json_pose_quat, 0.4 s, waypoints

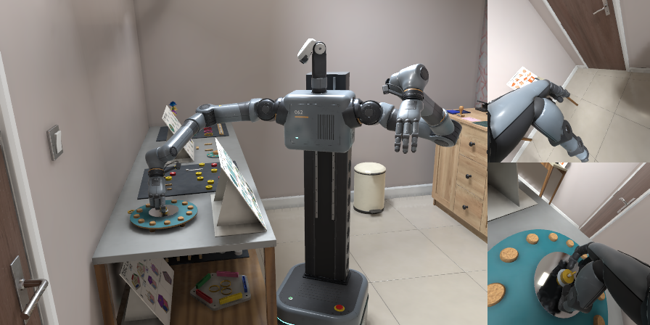R 544 -520 35, 0 -2 -100, 89 46 -1, 18, tips 17 22 107, 26 70 109, 6 44 74, -13 40 66. L 476 375 350, 0 0 -100, -100 0 0, 96, tips 17 13 122, 29 -106 123, 6 -107 125, -18 -107 121. Base. Camera 1896 460 736, -87 -39 -30, -39 92 -5
{"right": {"position": [0.544, -0.520, 0.035], "rotation": [0.005, 0.520, 0.854, -0.008], "gripper": 0.018, "thumb": [0.017, 0.022, 0.107], "index": [0.026, 0.070, 0.109], "middle": [0.006, 0.044, 0.074], "ring": [-0.013, 0.040, 0.066]}, "left": {"position": [0.476, 0.375, 0.350], "rotation": [0.000, -0.707, 0.707, 0.000], "gripper": 0.096, "thumb": [0.017, 0.013, 0.122], "index": [0.029, -0.106, 0.123], "middle": [0.006, -0.107, 0.125], "ring": [-0.018, -0.107, 0.121]}, "base": [0.000, 0.000, 0.000]}

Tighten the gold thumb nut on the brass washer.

{"right": {"position": [0.544, -0.516, 0.035], "rotation": [0.002, 0.233, 0.972, -0.006], "middle": [0.006, 0.044, 0.075], "ring": [-0.013, 0.040, 0.067]}, "left": {"position": [0.477, 0.374, 0.349]}}
